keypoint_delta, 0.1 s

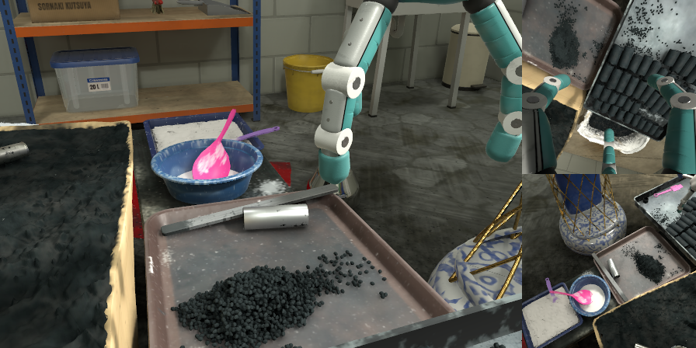R 94 121 308, 0 100 0, 27 0 -96, 122, tips 0 -69 147, 59 34 147, -60 34 147. Camera 454, 0 45 89, 100 0 0

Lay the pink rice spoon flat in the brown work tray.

R497511536509499487484501517t500506500i490494500m510494500
